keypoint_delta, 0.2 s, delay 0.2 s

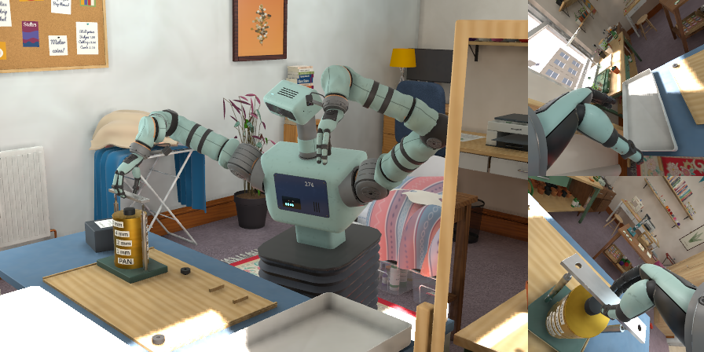R -393 492 1789, -1 100 0, -73 -1 -69, 23, tips 12 20 104, 18 56 105, 4 56 105. L 153 324 1536, 1 100 0, 28 0 96, 81, tips 13 10 103, 18 -89 104, 3 -90 105. Base. Camera 1557, 0 24 97, 100 -1 0

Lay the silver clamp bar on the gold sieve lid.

R500509498488500491511501512t501513497i500492498m500496499 L500500500
